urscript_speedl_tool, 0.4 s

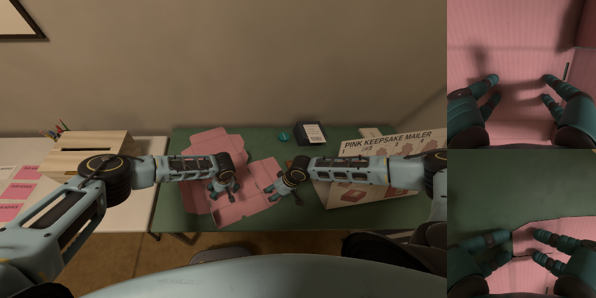R 227 704 250, -13 99 -6, -92 -14 -37, 30, tips 19 -23 109, 19 23 109, -19 23 109, -19 -23 109. L -1 688 262, 0 100 0, -93 0 -36, 70, tips 19 43 129, 19 -43 129, -19 -43 130, -19 43 129. Base. Head -8 55. Camera 703, 0 82 57, 100 0 0

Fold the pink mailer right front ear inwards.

speedl(in_tool([-0.001, 0.027, -0.004, 0.00, 0.00, 0.00]), a=5) # right
rq_move(187) # right
set_thumb([0.000, 0.000, 0.000]) # right
set_index([0.000, 0.000, 0.000]) # right
set_middle([0.000, 0.000, 0.000]) # right
set_ring([0.000, 0.000, 0.000]) # right
speedl(in_tool([0.000, 0.000, 0.000, 0.00, 0.00, 0.00]), a=5) # left
rq_move(90) # left
set_thumb([0.000, 0.000, 0.000]) # left
set_index([0.000, 0.000, 0.000]) # left
set_middle([0.000, 0.000, 0.000]) # left
set_ring([0.000, 0.000, 0.000]) # left
set_base([0.000, 0.000, 0.000])
set_head([0.00, 0.00])
